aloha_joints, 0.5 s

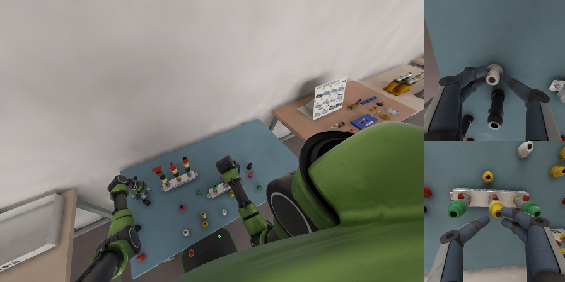R joints 2 -16 115 -32 -91 -104, 373 -274 950, 0 12 -99, -17 98 12, 19, tips 0 -17 143, 12 19 145, -12 19 146. L joints 9 19 55 32 -81 75, 555 253 830, 0 14 -99, 1 -99 -14, 24, tips 0 20 145, 12 -20 146, -12 -21 146. Torso joints 790. Base. Camera 101 -32 1788, 55 -26 -79, -43 -90 0
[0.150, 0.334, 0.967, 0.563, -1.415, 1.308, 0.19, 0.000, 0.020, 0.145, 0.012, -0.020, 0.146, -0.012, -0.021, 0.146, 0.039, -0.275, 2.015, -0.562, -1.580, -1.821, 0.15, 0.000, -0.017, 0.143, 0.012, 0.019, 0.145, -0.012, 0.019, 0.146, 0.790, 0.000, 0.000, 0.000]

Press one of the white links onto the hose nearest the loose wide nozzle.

[0.149, 0.303, 1.080, 0.560, -1.478, 1.358, 0.00, 0.000, -0.017, 0.123, 0.012, 0.009, 0.132, -0.012, 0.009, 0.132, 0.391, -0.204, 2.007, -0.532, -1.575, -1.984, 0.35, 0.000, -0.031, 0.145, 0.012, 0.030, 0.146, -0.012, 0.031, 0.146, 0.790, 0.000, 0.000, 0.000]
